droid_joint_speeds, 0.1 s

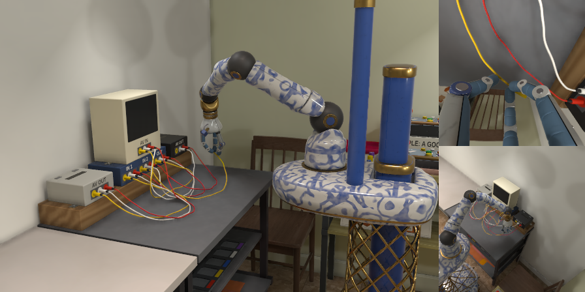R joints -24 54 -58 93 44 54 -21, 557 -162 108, 3 -18 -98, 91 -40 10, 15, tips 0 -34 147, 7 -1 144, -6 -1 144. Torso joints 543. Base. Camera -210 1569 608, 38 -89 -25, -92 -39 -2

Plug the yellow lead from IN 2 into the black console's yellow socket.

[-0.20, 0.09, -0.08, -0.19, -0.02, -0.03, -0.45, 0.91, 0.000, 0.000, 0.000, 0.000, 0.000, 0.000, 0.000, 0.000, 0.000, 0.000, 0.000, 0.000, 0.00]
